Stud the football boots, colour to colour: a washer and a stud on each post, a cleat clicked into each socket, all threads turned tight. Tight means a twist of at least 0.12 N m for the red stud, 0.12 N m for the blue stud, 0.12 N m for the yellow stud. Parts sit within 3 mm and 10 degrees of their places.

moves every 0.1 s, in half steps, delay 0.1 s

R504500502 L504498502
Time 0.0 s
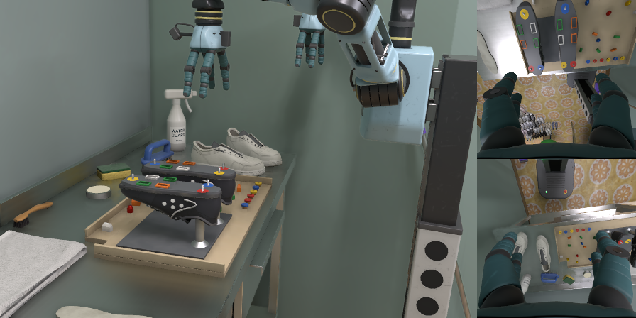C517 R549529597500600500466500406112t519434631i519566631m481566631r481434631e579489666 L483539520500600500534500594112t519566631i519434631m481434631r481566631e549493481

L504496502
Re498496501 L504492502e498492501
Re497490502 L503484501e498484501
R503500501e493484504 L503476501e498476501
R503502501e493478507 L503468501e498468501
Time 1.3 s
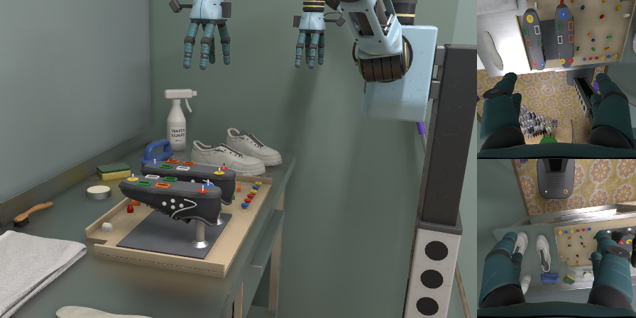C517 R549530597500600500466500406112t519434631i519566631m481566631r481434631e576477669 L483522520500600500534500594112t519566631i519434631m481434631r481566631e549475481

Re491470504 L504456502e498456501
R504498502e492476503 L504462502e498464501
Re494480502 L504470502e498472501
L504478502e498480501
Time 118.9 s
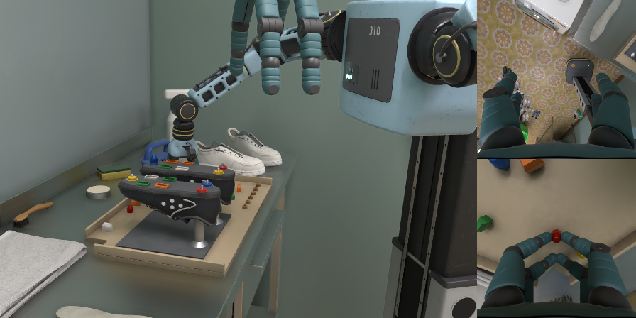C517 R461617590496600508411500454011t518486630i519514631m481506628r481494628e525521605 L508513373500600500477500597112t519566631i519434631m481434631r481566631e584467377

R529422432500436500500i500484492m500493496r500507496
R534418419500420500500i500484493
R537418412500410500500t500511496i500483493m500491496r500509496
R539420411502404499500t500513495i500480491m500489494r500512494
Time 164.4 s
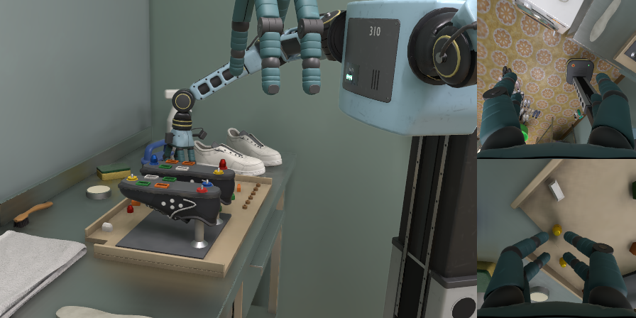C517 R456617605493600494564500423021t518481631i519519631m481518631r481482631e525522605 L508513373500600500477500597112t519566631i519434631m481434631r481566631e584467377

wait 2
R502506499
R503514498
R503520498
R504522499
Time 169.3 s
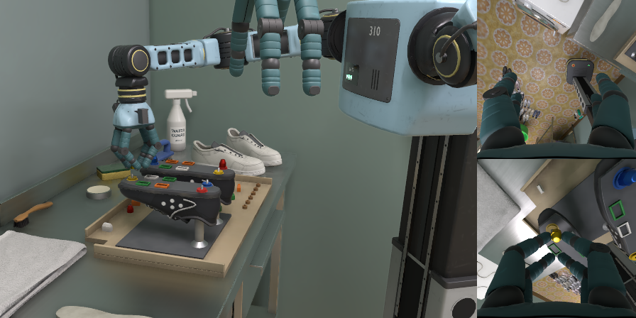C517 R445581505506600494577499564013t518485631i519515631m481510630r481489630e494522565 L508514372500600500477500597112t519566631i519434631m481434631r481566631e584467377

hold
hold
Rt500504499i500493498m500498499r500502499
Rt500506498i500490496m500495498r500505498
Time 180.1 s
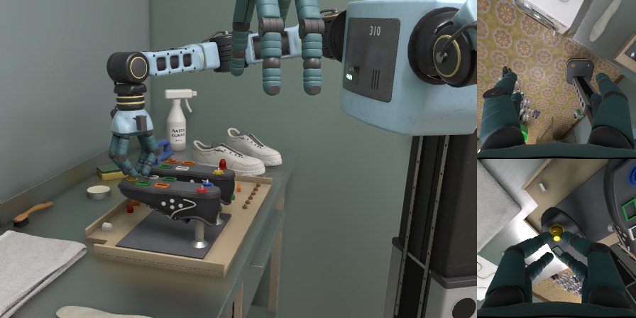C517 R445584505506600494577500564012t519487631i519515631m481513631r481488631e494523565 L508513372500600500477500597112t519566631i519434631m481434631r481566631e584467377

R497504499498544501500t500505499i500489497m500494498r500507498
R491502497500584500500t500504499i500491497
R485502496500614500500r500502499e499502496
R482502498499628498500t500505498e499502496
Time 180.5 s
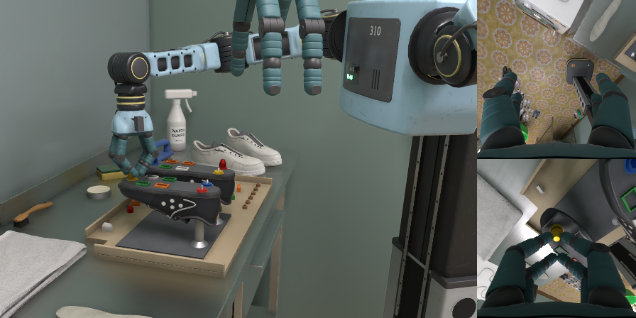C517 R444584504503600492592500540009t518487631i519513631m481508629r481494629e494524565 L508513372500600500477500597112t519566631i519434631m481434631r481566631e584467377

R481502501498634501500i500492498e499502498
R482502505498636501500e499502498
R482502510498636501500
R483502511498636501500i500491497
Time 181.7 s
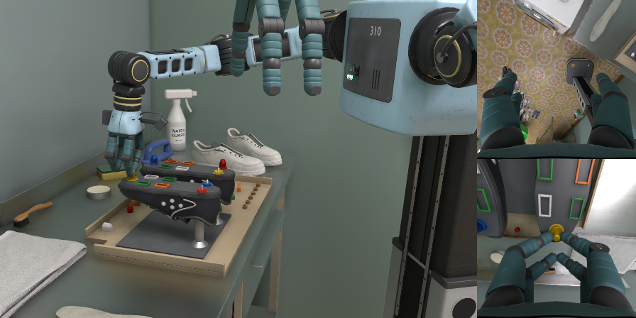C517 R438584510492600503467500405009t518488630i519513631m481508629r481494629e494526565 L508513372500600500477500597112t519566631i519434631m481434631r481566631e584467377

R514502517500634500500
R517504515500636500500
R520504511500636500500e500510493
R520502508500636500500e500508493
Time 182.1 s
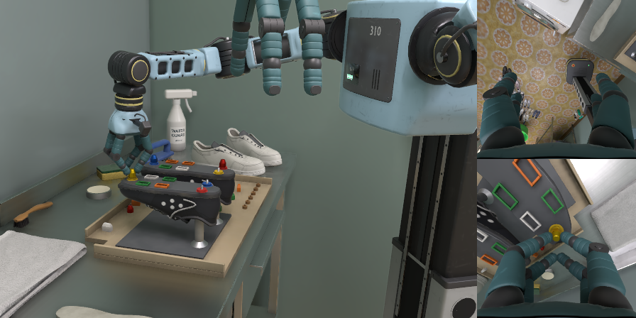C517 R440584512496600507411500455009t518488630i519513631m481508629r481494629e495528564 L508513372500600500477500597112t519566631i519434631m481434631r481566631e584467377

R521502503502636499500e502510492
R522502500502636499500e503516491
R521502495502636499500e503516491
R519502492500634500500e503514493
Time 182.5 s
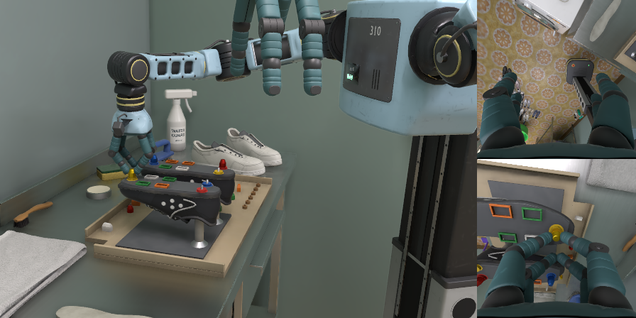C517 R443584512503600508405500531009t518488630i519513631m481508629r481494629e495530563 L508513372500600500477500597112t519566631i519434631m481434631r481566631e584467377

R517502489500634500500
R515502487500636500500
R512502485500636500500
R508502483500636500500
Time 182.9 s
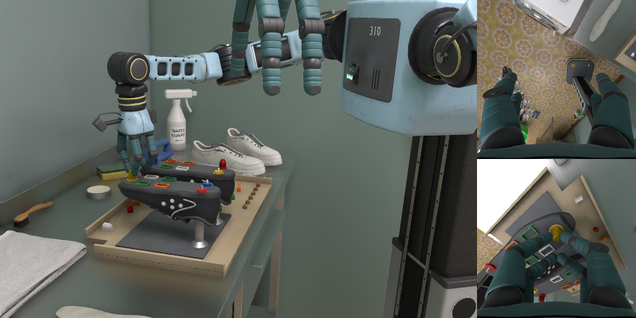C517 R446584510507600504453500588009t518488630i519513631m481508629r481494629e496532563 L508513372500600500477500597112t519566631i519434631m481434631r481566631e584467377

R504504481499636498500e503514491
R500502483499628498500
R499502488499592498500
hold
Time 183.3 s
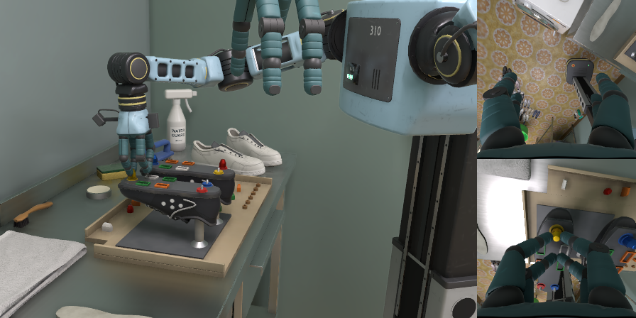C517 R446584507508600498526500597009t518488630i519513631m481508629r481494629e497534562 L508513372500600500477500597112t519566631i519434631m481434631r481566631e584467377

R501502497500520500500
hold
hold
hold
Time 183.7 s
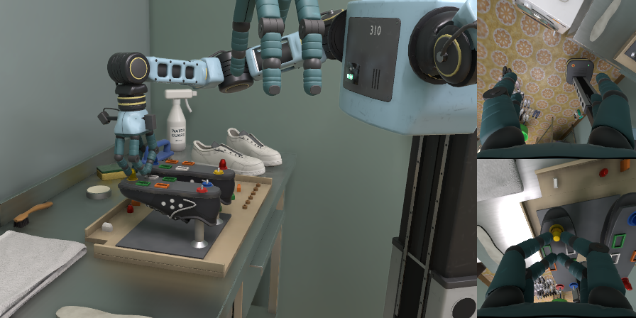C517 R446584506507600497539500592009t518488630i519513631m481508629r481494629e497535562 L508513372500600500477500597112t519566631i519434631m481434631r481566631e584467377

Rt500502500i500496499m500499500r500501500
R503500501499492498500t500501500i500501500m500499500r500499500
R504500507500454500500t500498500i500502500m500502500r500498500
R505500514500410500500t500496500i500504500m500504500r500496500
R503500519500376500500
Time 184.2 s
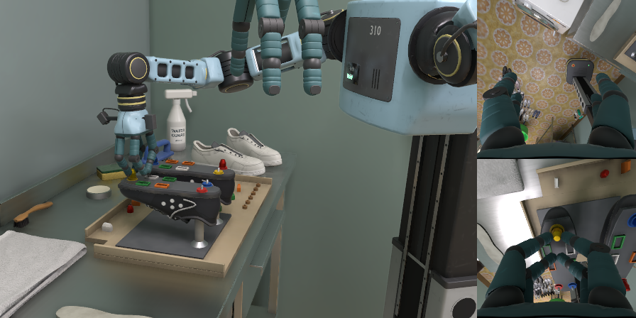C517 R446584507508600498527500596012t518487630i519515631m481508629r481492629e497534562 L508513372500600500477500597112t519566631i519434631m481434631r481566631e584467377

R500498522500362500500t500498500m500503500
R496498522500358500500e492478503
R493498522500356500500t500499500m500504501r500495501
R491498518500356500500m500505502r500494502
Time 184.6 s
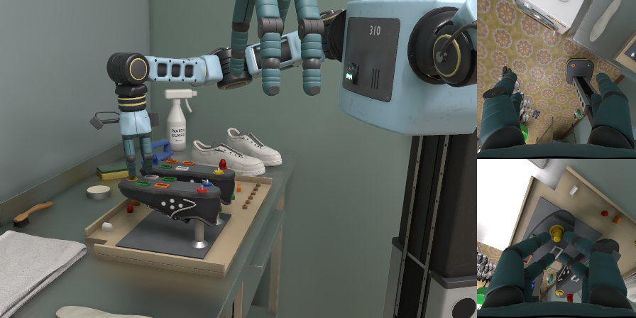C517 R446584510507600504451500587017t518484630i519518631m481512629r481489629e496531563 L508513372500600500477500597112t519566631i519434631m481434631r481566631e584467377

R487498516500356500500r500494502
R483498511500358500500t500499500m500503501
R481498508500358500500m500502501
R481498503500356500500r500498500e494480502
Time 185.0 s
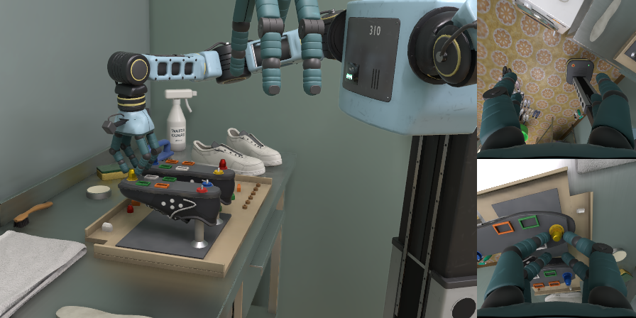C517 R443584512502600508403500523019t518483631i519518631m481516631r481483631e495529564 L508513372500600500477500597112t519566631i519434631m481434631r481566631e584467377

R483500500501356502500
R484498494501356502500m500501500
R486498490500356500500
R487498487500356500500
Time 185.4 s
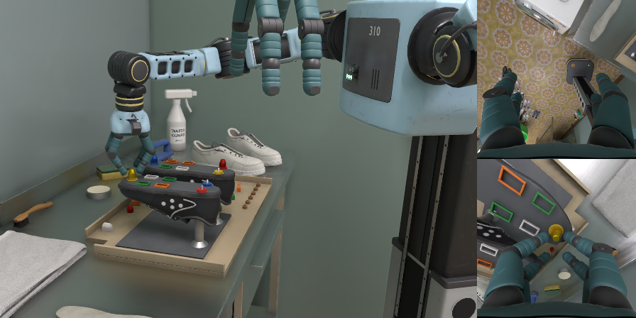C517 R440584512495600507418500443019t518482631i519518631m481518631r481482631e495527565 L508513372500600500477500597112t519566631i519434631m481434631r481566631e584467377

R490498485500358500500
R493500483500358500500e496488498
R499500481500356500500
R503498483501356502500
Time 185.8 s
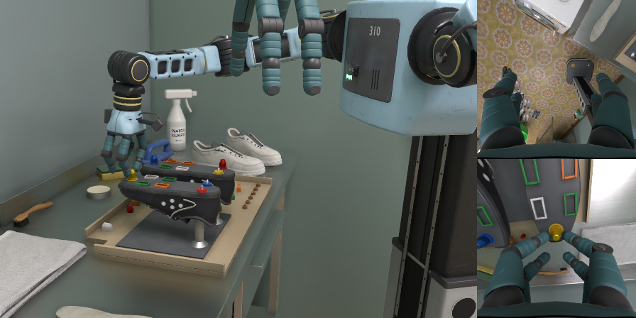C517 R438584509492600501486500401019t518482631i519518631m481518631r481482631e494525565 L508513372500600500477500597112t519566631i519434631m481434631r481566631e584467377

R508498483498356501500
R510498483498356501500
R516498484500356500500
R518498488500358500500e499496496
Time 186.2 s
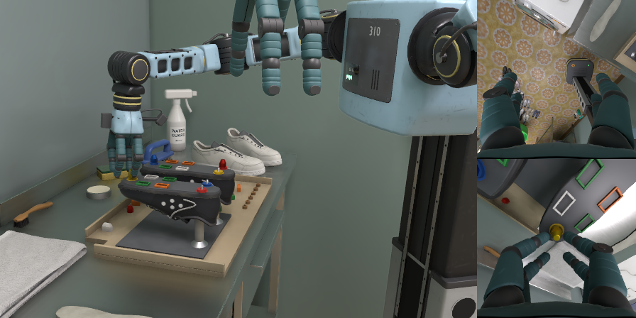C517 R438584506493600494564500423019t518482631i519518631m481518631r481482631e494525565 L508513372500600500477500597112t519566631i519434631m481434631r481566631e584467377

R520498491500358500500e496490493
R521500495500356500500
R523500501498356501500
R522498504498356501500
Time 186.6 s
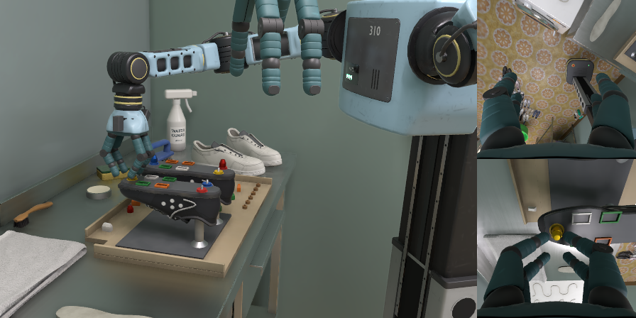C517 R442584504500600492600500495019t518482631i519518631m481518631r481482631e494524565 L508514372500600500477500597112t519566631i519434631m481434631r481566631e584467377

R520498508500364500500
R514498507500402500500
hold
hold
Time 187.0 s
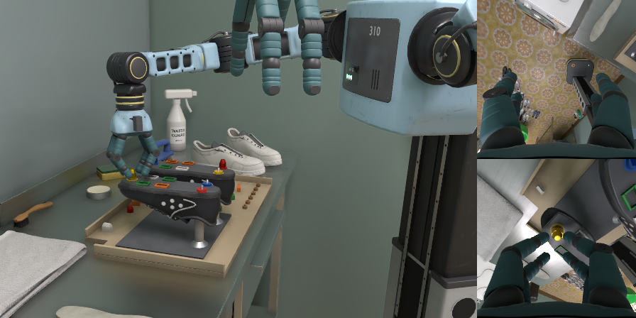C517 R445584504505600493580500560019t518482631i519518631m481518631r481482631e494524564 L508513372500600500477500597112t519566631i519434631m481434631r481566631e584467377

hold
hold
hold
R505500504t500504500i500495500m500495500r500504500
R505500504500498500500
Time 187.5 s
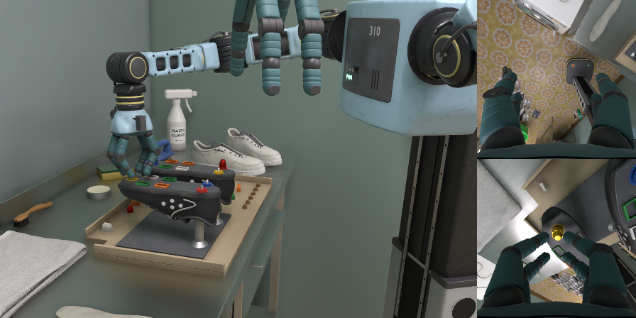C517 R445584504506600493577500564017t518483631i519517631m481517631r481482631e494524565 L508513372500600500477500597112t519566631i519434631m481434631r481566631e584467377

Ri500495500m500495500r500504500
R502500503t500504500i500499500m500496500r500504500
R501502502t500504499i500491497m500492497r500507498
R500504500498508501500r500506497
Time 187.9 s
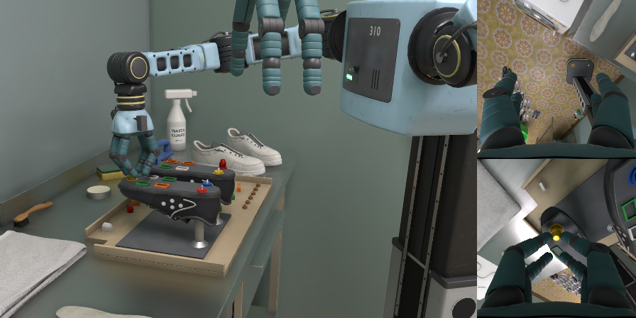C517 R445584505506600493577500564010t518487631i519514631m481511631r481488631e494524565 L508513372500600500477500597112t519566631i519434631m481434631r481566631e584467377

R496504498500544500500t500505498i500489496m500493497r500507497
R491502497500586500500e499498498
R485502496500616500500
R482502498500630500500i500491497r500502500
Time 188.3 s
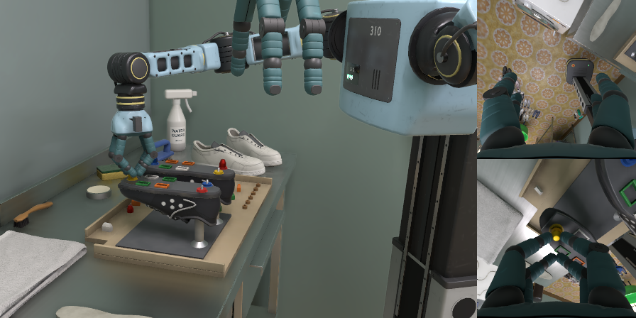C517 R444584504503600492595500531009t518487630i519513631m481506629r481493628e494524565 L508513372500600500477500597112t519566631i519434631m481434631r481566631e584467377

R482502502498634501500
R482502505498634501500
R482502510498634501500
R485504513500634500500e501500497
